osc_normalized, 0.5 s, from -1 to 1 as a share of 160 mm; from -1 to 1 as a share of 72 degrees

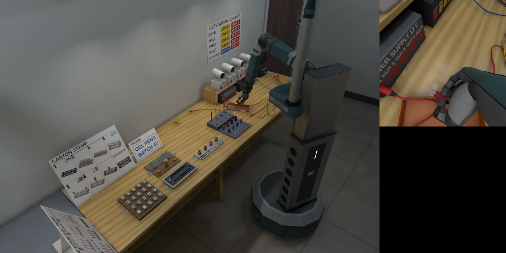R 553 156 28, 11 64 -76, 29 -75 -60, 0, tips 17 35 106, 20 55 108, 7 45 62. Base. Camera -1110 1182 1243, 76 -27 -59, -38 -92 -6

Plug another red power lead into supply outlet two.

[0.028, -0.041, 0.117, 0.000, 0.000, -0.014, 1.00, -0.007, -0.014, 0.010, 0.000, 0.012, 0.006, 0.000, 0.000, 0.000, 0.000, 0.000, 0.000]
